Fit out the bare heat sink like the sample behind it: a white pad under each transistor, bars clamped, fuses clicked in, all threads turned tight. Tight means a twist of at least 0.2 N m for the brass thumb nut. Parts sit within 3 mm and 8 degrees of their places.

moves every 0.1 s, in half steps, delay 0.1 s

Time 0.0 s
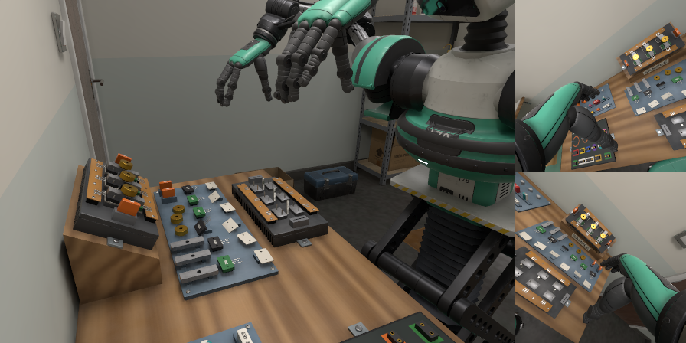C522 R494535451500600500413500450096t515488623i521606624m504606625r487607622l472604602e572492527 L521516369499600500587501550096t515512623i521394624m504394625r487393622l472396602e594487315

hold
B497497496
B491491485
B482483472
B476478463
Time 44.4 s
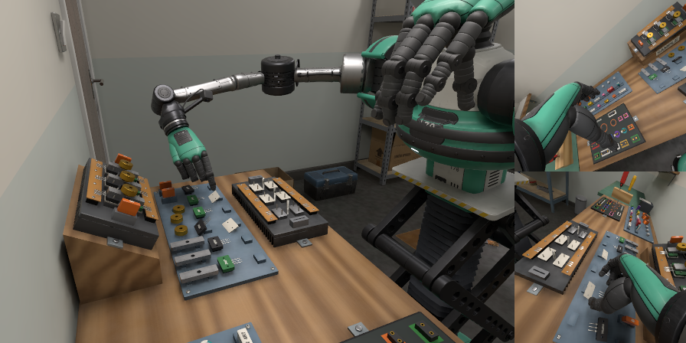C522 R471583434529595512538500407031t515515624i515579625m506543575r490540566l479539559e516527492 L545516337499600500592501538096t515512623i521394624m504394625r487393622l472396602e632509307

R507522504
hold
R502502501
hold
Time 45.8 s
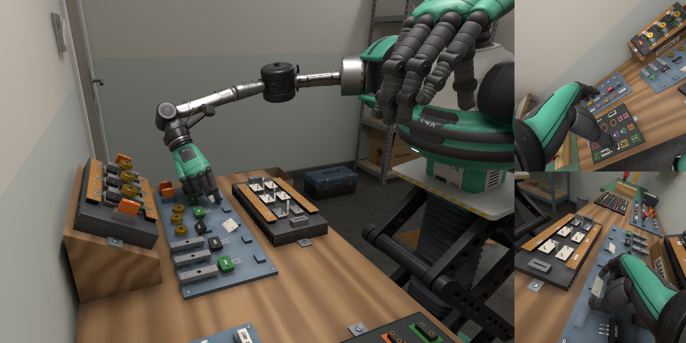C522 R473591435532594513538500407031t515515624i515578625m506543575r490540566l479539559e516531491 L545516338499600500592501538096t515512623i521394624m504394625r487393622l472396602e632509307

Rt500505500i500496500
Rt500505500i500496500
hold
Rt499505500i499497501
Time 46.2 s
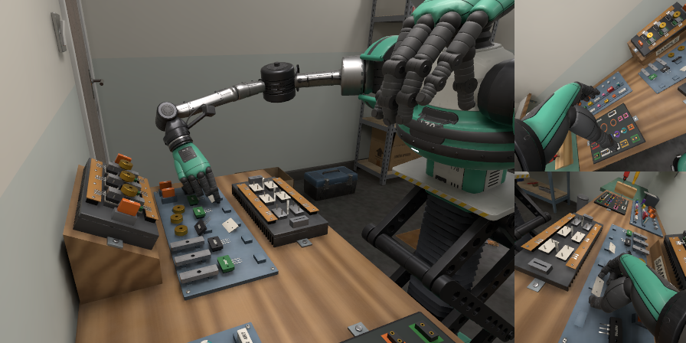C522 R473591436532594514538501407025t516518625i515573625m506543575r490540566l479539559e516531491 L545516338499600500592501538096t515512623i521394624m504394625r487393622l472396602e632509307

Rt500504499i500498500m500500499
Rt500508499i501494499m500500497r500500498l500501498
Rt500509498i501492498r500500497l500500497
Rt500510498i501491498m500500497r500500497
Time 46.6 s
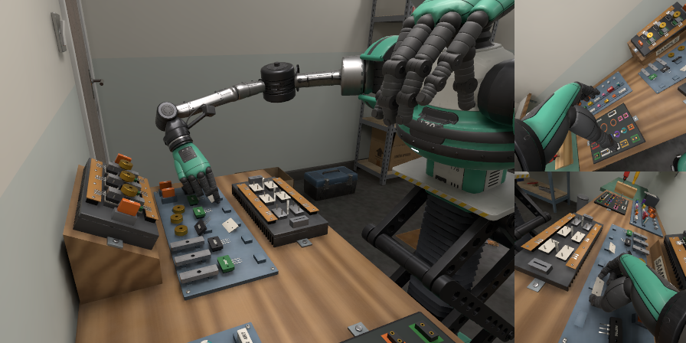C522 R473591436532594514538501407022t516520625i515571625m506543573r490540566l479539559e516531491 L545516338499600500592501538096t515512623i521394624m504394625r487393622l472396602e632509307

Rm500500497r500500497l501500497
Rm500500497r500500497
Rm500500497r500500497l501501498
Rm500500497r500500497l500500498
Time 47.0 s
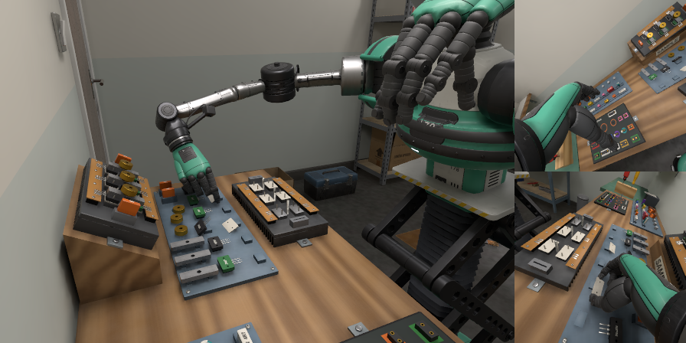C522 R474591436532594514538501407021t516521624i515570625m506544570r490540562l479539555e516531491 L545516338499600500592501538096t515512623i521394624m504394625r487393622l472396602e632509307

R500498500
R501484498t499509499m500500497r500501497l500500498
R504464498t499508499i500493499m500500497l500501498e501476511
R515436494497500503500t500505499i500496499m500501498l500501499e504462532
